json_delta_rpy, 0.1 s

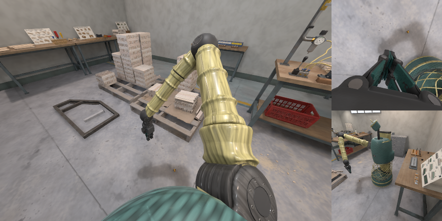R 590 -310 498, 0 1 -100, -100 0 0, 0. Base. Camera 114 -57 1213, 57 -51 -64, -66 -75 0

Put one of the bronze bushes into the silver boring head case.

{"arm": {"position": {"x": -0.1, "y": 0.1, "z": -8.4}}}
